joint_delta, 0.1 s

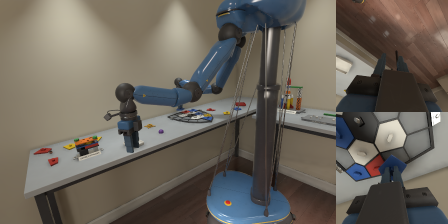R joints -4 18 90 0 -108 -131, 538 -185 65, 0 0 -100, 71 71 0, 12. L joints 57 40 64 0 -104 128, 392 702 128, 0 0 -100, -9 100 0, 34. Torso joints 699. Base. Camera -41 1226 445, 43 -86 -26, -90 -43 -8

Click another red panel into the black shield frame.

R495502497498500504488 L501508479501510499500 B504516486
